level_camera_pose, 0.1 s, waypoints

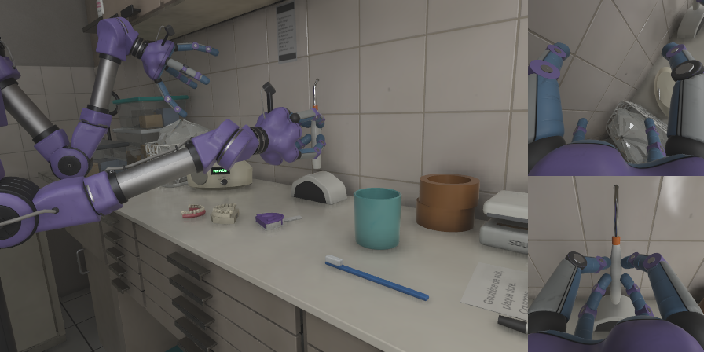R 118 80 888, 73 0 68, 48 70 -52, 31, tips 0 -25 178, 25 0 178, 0 25 178, -25 -1 178. L -207 -73 1159, 79 54 28, 34 0 -94, 195, tips 0 110 179, 110 0 179, 0 -110 179, -110 0 179. Camera 258, -1 21 98, 100 6 0
R530520472573500568548570448031t500500500i500500500m500500500r500500500 L448482540579554528534500406195t500500500i500500500m500500500r500500500

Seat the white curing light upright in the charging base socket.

R530522472573500568549570448017t500508496i488492494m494490495r511507495
